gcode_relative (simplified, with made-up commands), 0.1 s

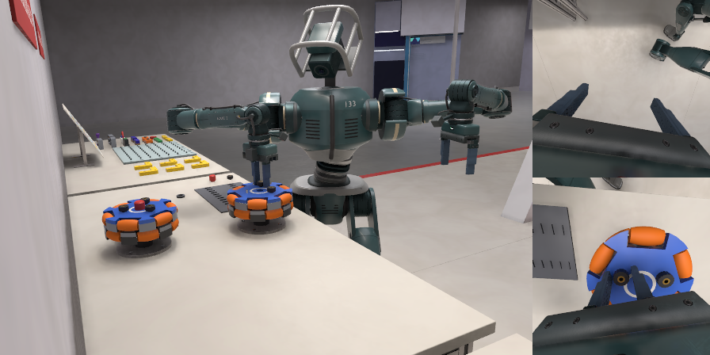R 319 -227 120, -1 1 -100, 68 73 0, 34. L 361 339 173, 0 -1 -100, -96 -27 0, 110. Base. Camera 1619 -89 480, -96 -9 -26, -8 100 -4

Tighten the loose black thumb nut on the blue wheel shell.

T1 G91 G1 X0.1 Y0.9 Z0.0 A0.0 B0.2 C11.8 S34.2
